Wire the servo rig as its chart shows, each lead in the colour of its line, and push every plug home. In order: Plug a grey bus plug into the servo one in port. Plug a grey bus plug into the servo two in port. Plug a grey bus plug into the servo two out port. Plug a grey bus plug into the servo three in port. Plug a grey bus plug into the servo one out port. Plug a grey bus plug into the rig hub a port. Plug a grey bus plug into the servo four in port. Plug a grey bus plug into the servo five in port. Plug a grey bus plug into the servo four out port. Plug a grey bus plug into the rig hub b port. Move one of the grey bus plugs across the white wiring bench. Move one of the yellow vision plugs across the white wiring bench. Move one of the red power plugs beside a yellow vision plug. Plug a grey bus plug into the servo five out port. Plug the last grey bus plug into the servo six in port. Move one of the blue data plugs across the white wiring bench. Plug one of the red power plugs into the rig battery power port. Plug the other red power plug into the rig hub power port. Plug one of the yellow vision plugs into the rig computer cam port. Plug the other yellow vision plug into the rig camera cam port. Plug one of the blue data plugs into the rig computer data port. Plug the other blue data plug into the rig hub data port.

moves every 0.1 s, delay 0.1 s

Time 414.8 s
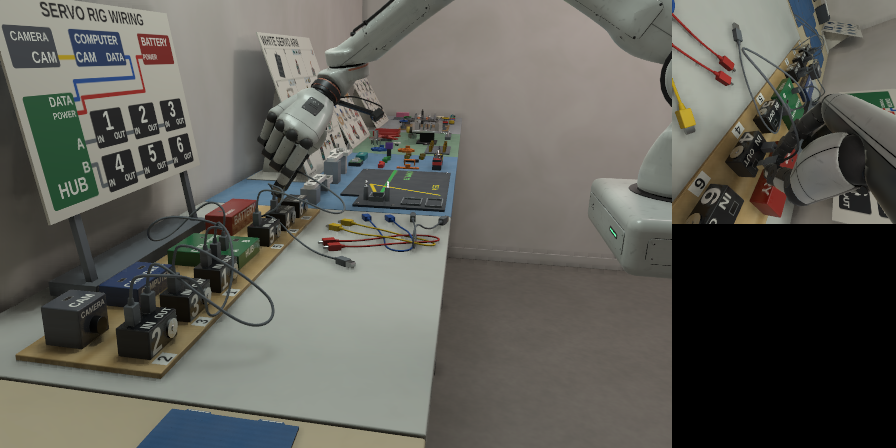C516 R471562541449586510481500402000t533560674i531590680m508553598r486552585l470552579e579456515

hold
hold
hold
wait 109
R500500502495497500500
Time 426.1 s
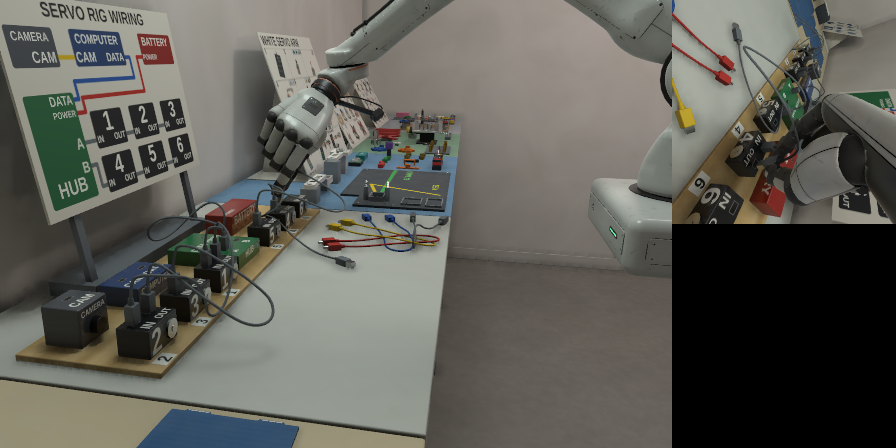C516 R471562541449586510481500402000t533560674i531590680m508553598r486552585l470552579e579456515

R499501504491495499500
R499502505489493498500
R498502504488493499500
R498503504489493499500
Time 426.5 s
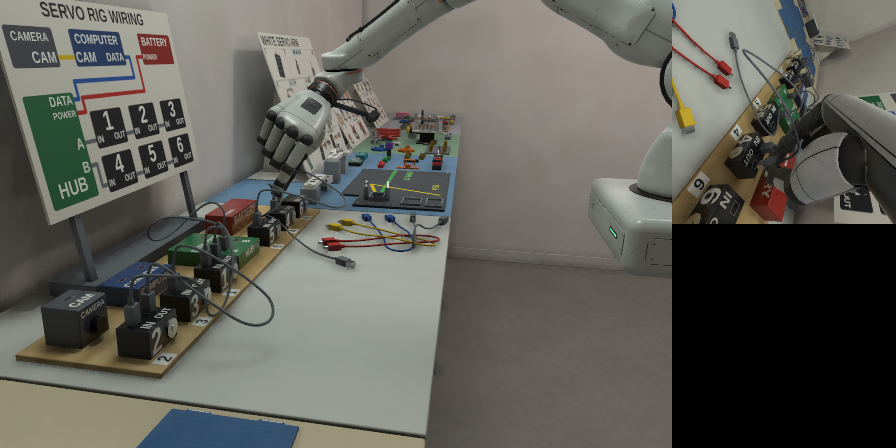C516 R470563542451587495489488401000t533560674i531590680m508553598r486552585l470552579e575468521

R499503504490493499500
R500501502493496500500
hold
R501499499
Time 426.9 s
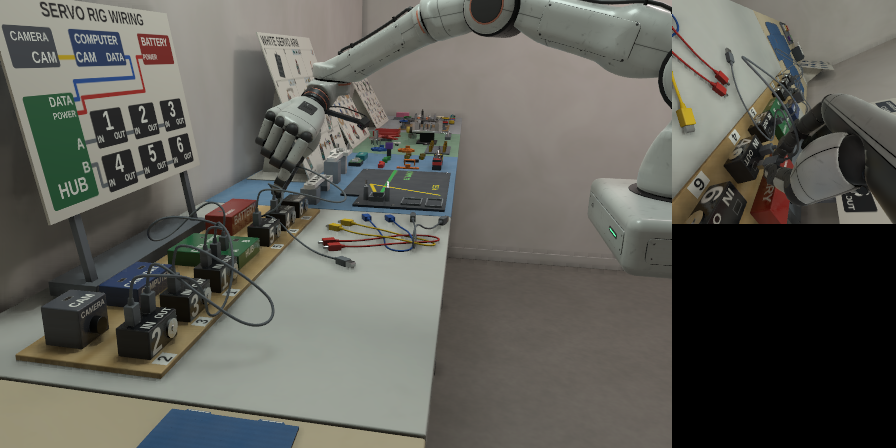C516 R470564543453586481496476403000t533560674i531590680m508553598r486552585l470552579e572481526

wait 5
R501499499
hold
hold
R501501499
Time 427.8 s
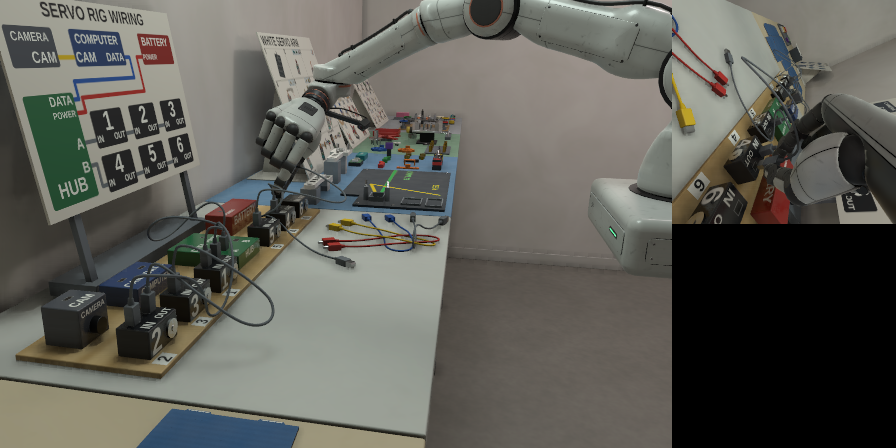C516 R470564543453586480496476403000t533560674i531590680m508553598r486552585l470552579e572481526

R501503499501500499500
hold
hold
R501500499
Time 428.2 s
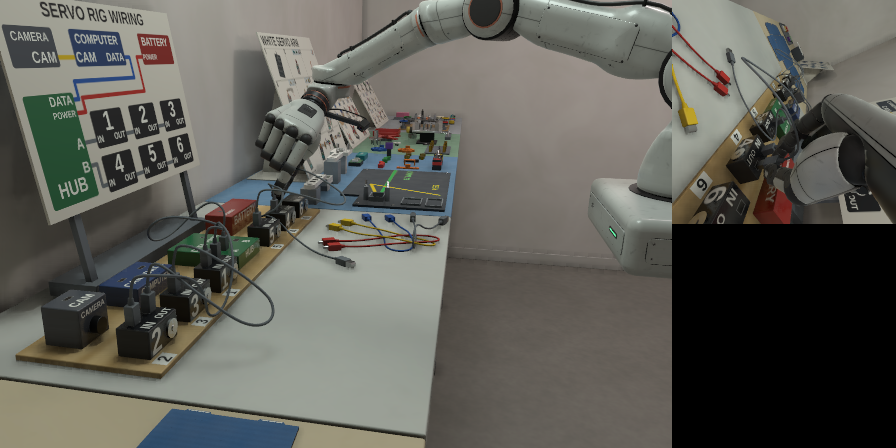C516 R470565542454587481496477403000t533560674i531590680m508553598r486552585l470552579e572481526

R501502499
R501503499
R501502499
R501501499501500500500
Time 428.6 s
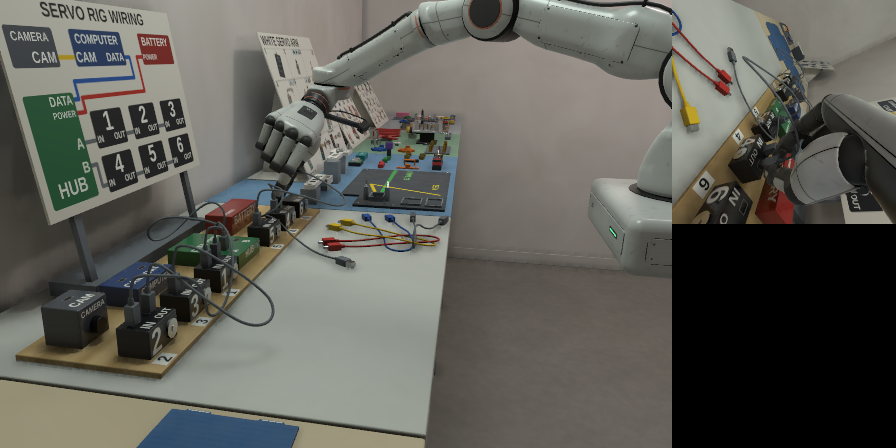C516 R470566542454587481496477403000t533560674i531590680m508553598r486552585l470552579e572481526

R501502498503499499500
R501502497504499499500
hold
hold
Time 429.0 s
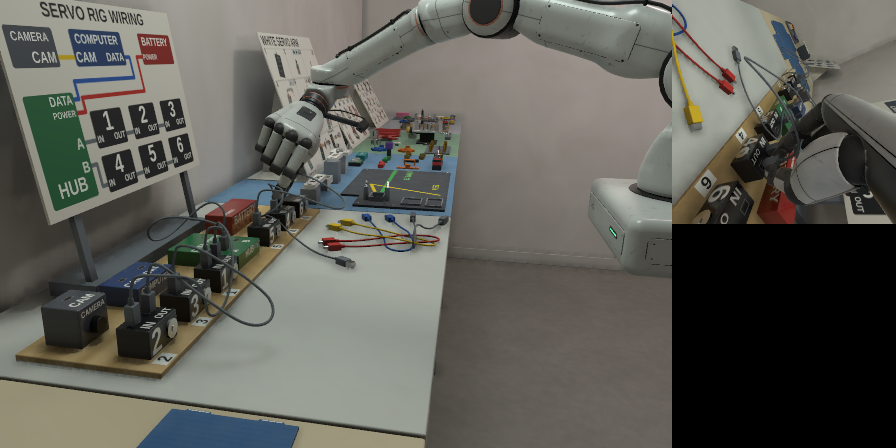C516 R470567542455588484497480402000t533560674i530590680m508553598r486552585l470552579e572480525

hold
R500499499
hold
R501498499
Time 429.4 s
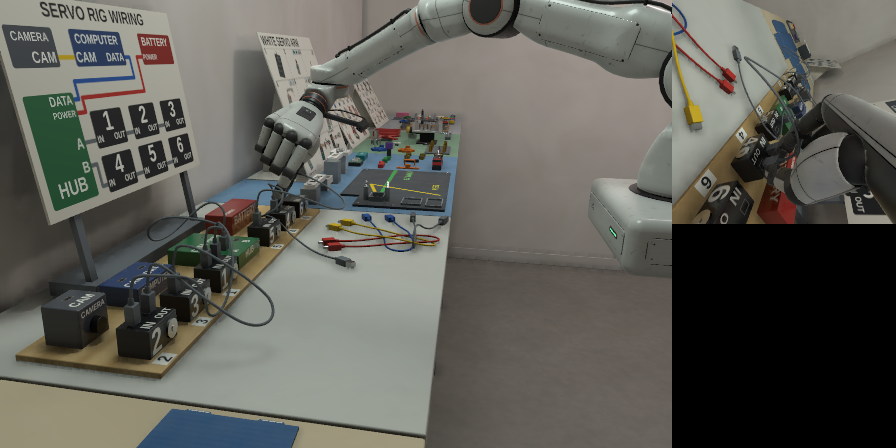C516 R470567542455588484497481402000t533560674i530590680m508553598r486552585l470552579e572480525

hold
hold
Rt498505498i499490497
Rt502484503i498505500
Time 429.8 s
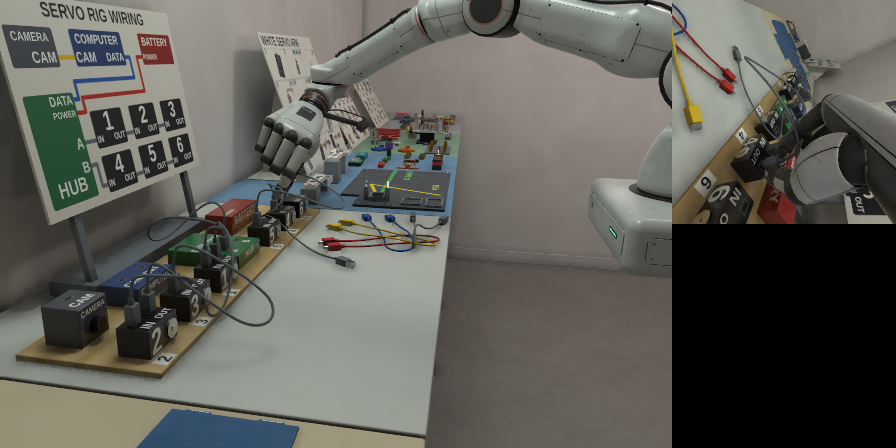C516 R470567542455588484497481402000t533560674i530590680m508553598r486552585l470552579e572480524

Rt504484503
Rt506483502i498505500
Rt499486501i500505500
Rt496494501i502505500
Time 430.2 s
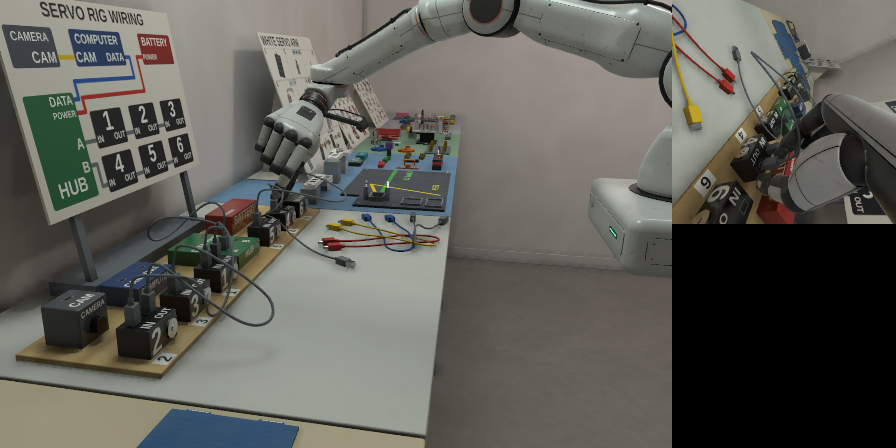C516 R470567542455588484497481402012t537540677i528594679m508553598r486552585l470552579e572480525

Rt495500500i503505500
Ri504505500
Ri503503499
Ri502501499
